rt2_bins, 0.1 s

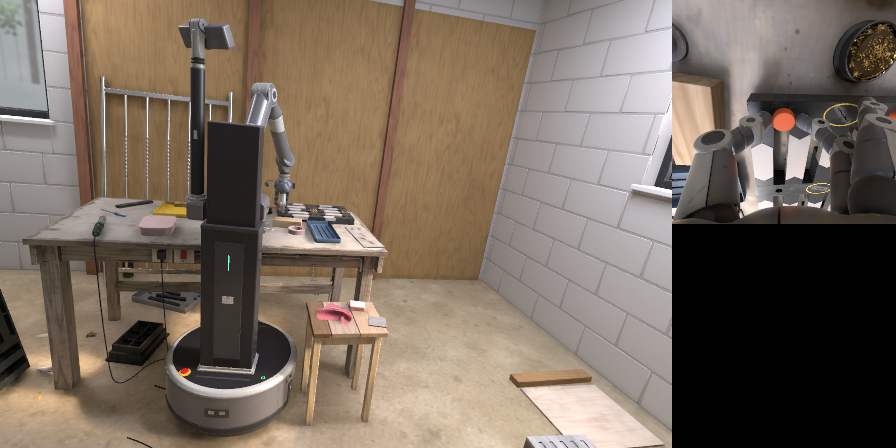R 505 -132 62, 8 1 -100, 99 15 8, 31, tips 0 -28 176, 30 103 173, 0 26 178, -30 95 176. Base. Camera -1557 -324 600, 96 -6 -28, -3 -99 11

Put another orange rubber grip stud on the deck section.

0 130 128 132 128 136 128 191 128 128 128 128 128 128 128 128 128 128 130 127 128 128 128
